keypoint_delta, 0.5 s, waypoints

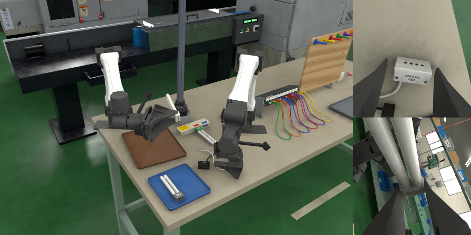R -5 523 846, 98 -4 -21, -7 -99 -15, 31. L 225 761 844, -7 100 0, -9 0 -100, 66. Camera 779, 0 53 85, 100 0 0

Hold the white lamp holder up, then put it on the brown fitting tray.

R500500500499490499501510501 L499501500503500529498500468
